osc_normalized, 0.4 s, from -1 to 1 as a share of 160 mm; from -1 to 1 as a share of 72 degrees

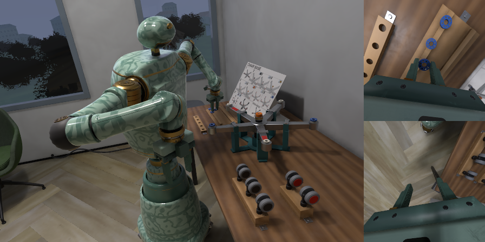R 370 -442 300, 0 0 -100, 42 91 0, 63. L 120 577 61, -13 11 -99, 60 80 1, 28. Base. Camera 684 -954 737, -44 80 -41, 90 42 -13

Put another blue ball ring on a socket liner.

[0.000, 0.000, 0.000, 0.000, 0.000, 0.000, -0.14, 0.364, -0.182, 0.390, -0.002, 0.000, 0.064, 0.67, 0.000, 0.000, 0.000]
